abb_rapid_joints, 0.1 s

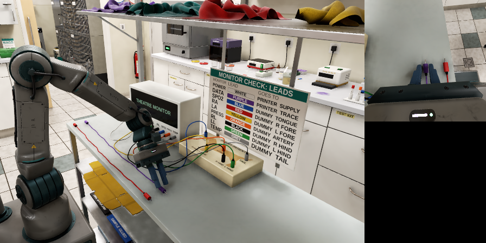R joints 78 3 66 131 -50 52 111, 384 -202 890, 1 -57 -82, -100 -2 0, 19. Torso joints 353. Base. Camera -20 -827 1437, 56 72 -40, 79 -61 1
MoveAbsJ [77.6,3.4,66.2,131.1,-50.5,51.7,111.3], vmax, fine, tool0;
g_MoveTo 18.6;
Set_torso [352.9];
Set_base [0.0,0.0,0.0];

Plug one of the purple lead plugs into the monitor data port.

MoveAbsJ [76.8,4.7,66.0,131.6,-52.1,51.9,113.3], vmax, fine, tool0;
